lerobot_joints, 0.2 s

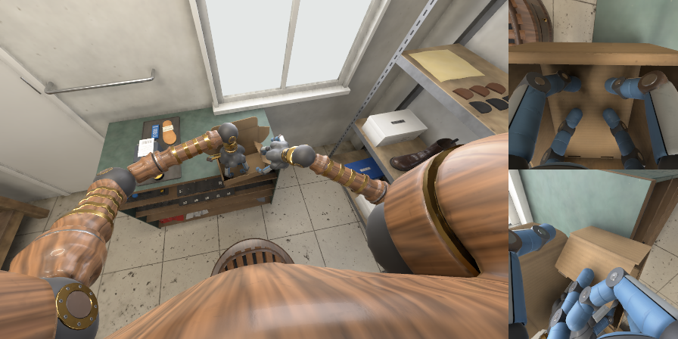R joints 89 50 -120 133 21 -62 -91, 576 -186 114, 62 28 -74, -71 61 -36, 146, tips 0 -82 179, -26 0 113, -3 83 182, -11 0 178. L joints 26 55 -95 97 54 -89 -55, 589 -20 21, 2 -1 -100, 61 79 0, 55, tips 0 37 178, 38 0 179, 1 -38 179, -36 -1 179. Torso joints 373. Base. Camera 96 -17 841, 49 -11 -87, -22 -98 0
{"right_j1.pos": 88.6, "right_j2.pos": 50.1, "right_j3.pos": -120.2, "right_j4.pos": 133.1, "right_j5.pos": 21.3, "right_j6.pos": -61.5, "right_j7.pos": -91.1, "right_grip.pos": 75, "right_thumb_x.pos": 0.0, "right_thumb_y.pos": -82.2, "right_thumb_z.pos": 179.0, "right_index_x.pos": -25.6, "right_index_y.pos": 0.0, "right_index_z.pos": 113.4, "right_middle_x.pos": -2.6, "right_middle_y.pos": 83.1, "right_middle_z.pos": 181.8, "right_ring_x.pos": -11.0, "right_ring_y.pos": -0.5, "right_ring_z.pos": 178.3, "left_j1.pos": 26.3, "left_j2.pos": 55.1, "left_j3.pos": -95.3, "left_j4.pos": 96.6, "left_j5.pos": 54.1, "left_j6.pos": -88.7, "left_j7.pos": -55.3, "left_grip.pos": 28, "left_thumb_x.pos": 0.0, "left_thumb_y.pos": 36.7, "left_thumb_z.pos": 178.3, "left_index_x.pos": 38.0, "left_index_y.pos": 0.5, "left_index_z.pos": 179.1, "left_middle_x.pos": 0.7, "left_middle_y.pos": -37.8, "left_middle_z.pos": 179.3, "left_ring_x.pos": -36.3, "left_ring_y.pos": -0.7, "left_ring_z.pos": 178.6, "t1.pos": 372.8, "forward.pos": 0.0, "left.pos": 0.0, "turn_left.pos": 0.0}

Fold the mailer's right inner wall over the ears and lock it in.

{"right_j1.pos": 79.0, "right_j2.pos": 46.8, "right_j3.pos": -113.8, "right_j4.pos": 131.5, "right_j5.pos": 23.4, "right_j6.pos": -76.7, "right_j7.pos": -88.7, "right_grip.pos": 83, "right_thumb_x.pos": 0.0, "right_thumb_y.pos": -82.2, "right_thumb_z.pos": 179.2, "right_index_x.pos": -25.7, "right_index_y.pos": 0.0, "right_index_z.pos": 114.1, "right_middle_x.pos": 9.4, "right_middle_y.pos": 100.1, "right_middle_z.pos": 178.8, "right_ring_x.pos": -14.3, "right_ring_y.pos": 0.8, "right_ring_z.pos": 178.7, "left_j1.pos": 26.1, "left_j2.pos": 54.5, "left_j3.pos": -95.6, "left_j4.pos": 94.9, "left_j5.pos": 54.7, "left_j6.pos": -87.9, "left_j7.pos": -56.4, "left_grip.pos": 30, "left_thumb_x.pos": 0.0, "left_thumb_y.pos": 41.7, "left_thumb_z.pos": 181.3, "left_index_x.pos": 42.1, "left_index_y.pos": -2.6, "left_index_z.pos": 180.9, "left_middle_x.pos": -0.2, "left_middle_y.pos": -37.4, "left_middle_z.pos": 179.4, "left_ring_x.pos": -39.3, "left_ring_y.pos": 0.3, "left_ring_z.pos": 180.6, "t1.pos": 371.8, "forward.pos": -0.1, "left.pos": 0.1, "turn_left.pos": 0.0}
